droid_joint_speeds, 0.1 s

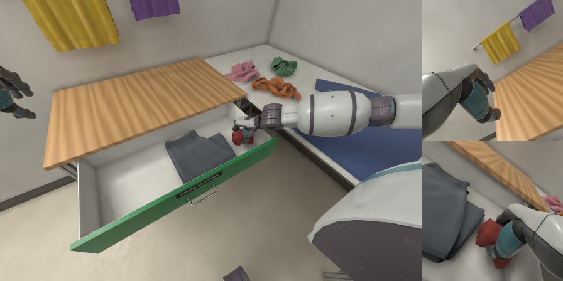R joints 61 84 -59 120 37 -42 57, 594 -435 58, 0 0 -100, 100 2 0, 29, tips 21 32 153, 29 81 154, 6 83 155. L joints 111 61 -71 124 37 -72 66, 771 229 412, 41 0 -91, -91 0 -41, 50, tips 21 -23 154, 30 -93 155, 6 -93 154. Torso joints 382. Base. Head -30 50. Camera 219 -39 661, 56 -32 -77, -50 -87 0

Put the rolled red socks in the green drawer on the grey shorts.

[0.01, -0.06, -0.12, -0.05, -0.16, 0.05, 0.11, 0.76, 0.000, 0.000, 0.000, 0.000, 0.000, 0.000, 0.000, 0.000, 0.000, 0.00, 0.00, 0.00, 0.00, 0.00, 0.00, 0.00, 0.57, 0.000, 0.000, 0.000, 0.000, 0.000, 0.000, 0.000, 0.000, 0.000, -0.001, 0.000, 0.000, 0.00, 0.00, 0.00]
